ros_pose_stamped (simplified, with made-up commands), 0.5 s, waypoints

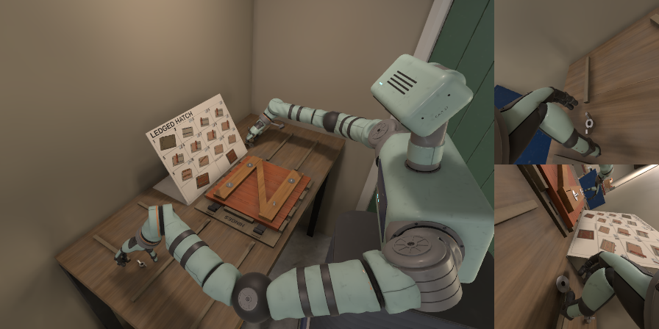R 627 -494 25, 35 -6 -93, 45 89 11, 21, tips 13 16 91, 14 62 91, 5 37 62. L 739 241 35, 0 0 -100, -93 -37 0, 74, tips 12 4 104, 18 -82 105, 3 -83 105. Base. Camera 319 568 713, 23 -76 -60, -95 -30 1
right_pose: {position: {x: 0.6273, y: -0.4944, z: 0.0248}, orientation: {x: 0.236, y: 0.955, z: 0.011, w: 0.180}}
right_gripper: {position: 0.0206}
right_thumb: {thumb_x: 0.0135, thumb_y: 0.0163, thumb_z: 0.0907}
right_index: {index_x: 0.0136, index_y: 0.0624, index_z: 0.0911}
right_middle: {middle_x: 0.0047, middle_y: 0.0366, middle_z: 0.0620}
left_pose: {position: {x: 0.7391, y: 0.2413, z: 0.0348}, orientation: {x: -0.829, y: 0.560, z: 0.002, w: 0.000}}
left_gripper: {position: 0.0743}
left_thumb: {thumb_x: 0.0122, thumb_y: 0.0043, thumb_z: 0.1044}
left_index: {index_x: 0.0175, index_y: -0.0822, index_z: 0.1055}
left_middle: {middle_x: 0.0032, middle_y: -0.0830, middle_z: 0.1053}
base: {forward: 0.0000, left: 0.0000, turn_left: 0.000}

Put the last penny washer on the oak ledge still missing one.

right_pose: {position: {x: 0.6274, y: -0.4936, z: 0.0031}, orientation: {x: 0.237, y: 0.954, z: 0.014, w: 0.183}}
right_gripper: {position: 0.0207}
right_thumb: {thumb_x: 0.0142, thumb_y: 0.0163, thumb_z: 0.0904}
right_index: {index_x: 0.0135, index_y: 0.0625, index_z: 0.0910}
right_middle: {middle_x: 0.0047, middle_y: 0.0367, middle_z: 0.0620}
left_pose: {position: {x: 0.7389, y: 0.2414, z: 0.0348}, orientation: {x: -0.829, y: 0.560, z: 0.002, w: 0.000}}
left_middle: {middle_x: 0.0033, middle_y: -0.0831, middle_z: 0.1053}
base: {forward: -0.0001, left: 0.0002, turn_left: 0.000}
